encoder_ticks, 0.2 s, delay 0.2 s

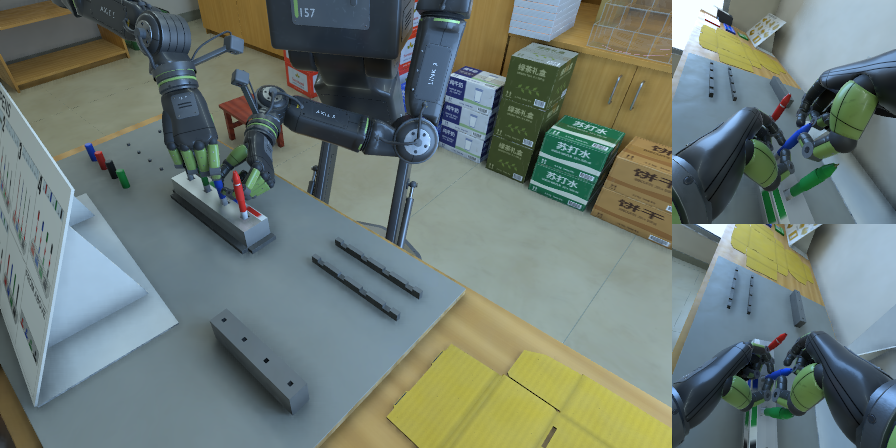R joints 93 45 -100 115 67 -51 41, 465 -85 939, -3 2 -100, 79 62 -1, 7, tips 18 31 107, 18 63 108, 7 43 74, -10 40 66, -21 39 60. L joints 24 -1 -69 101 -47 -90 146, 469 -84 898, 78 -48 -39, -53 -85 0, 0, tips 18 -35 107, 19 -56 108, 7 -45 63, -11 -43 56, -22 -41 51. Torso joints 413. Base. Camera 981 314 1361, -71 -26 -66, -32 95 -3
3104,2559,906,3352,2808,1472,2518,7,18,31,107,18,63,108,7,43,74,-10,40,66,-21,39,60,2326,2042,1258,3192,1514,1030,3709,0,18,-35,107,19,-56,108,7,-45,63,-11,-43,56,-22,-41,51,413,0,0,2048

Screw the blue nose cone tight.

3077,2561,929,3235,3156,1538,1925,8,18,30,107,17,64,108,6,43,73,-10,40,66,-21,39,60,2324,2041,1257,3184,1513,1034,3716,0,23,-62,89,26,-30,85,7,-45,63,-11,-43,56,-21,-41,52,417,0,0,2048
